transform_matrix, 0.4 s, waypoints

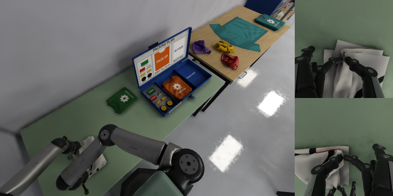R 418 192 32, 19 5 -98, 0 100 5, 0, tips 0 -11 144, 23 78 145, 0 6 144, -23 78 145. L 609 146 29, 21 2 -98, 0 -100 -2, 3, tips 0 12 143, 23 -78 145, 0 -9 145, -23 -78 145. Base. Camera 152 -86 1053, 38 -36 -85, -66 -75 3
right matrix: -0.982 -0.001 0.188 0.418 0.008 0.999 0.046 0.192 -0.188 0.046 -0.981 0.032; gripper: 0.000; thumb: 0.000 -0.011 0.144; index: 0.023 0.078 0.145; middle: 0.000 0.006 0.144; ring: -0.023 0.078 0.145
left matrix: 0.977 0.002 0.213 0.609 -0.001 -1.000 0.018 0.146 0.213 -0.018 -0.977 0.029; gripper: 0.003; thumb: 0.000 0.012 0.143; index: 0.023 -0.078 0.145; middle: 0.000 -0.009 0.145; ring: -0.023 -0.078 0.145
base: 0.000 0.000 0.000

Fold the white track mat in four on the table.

right matrix: -0.982 -0.001 0.189 0.418 0.008 0.999 0.047 0.193 -0.189 0.048 -0.981 0.031; thumb: 0.000 -0.004 0.141; middle: 0.000 -0.001 0.141
left matrix: 0.978 0.002 0.210 0.610 -0.007 -0.999 0.043 0.147 0.210 -0.043 -0.977 0.028; gripper: 0.000; thumb: 0.000 -0.002 0.137; middle: 0.000 0.010 0.135
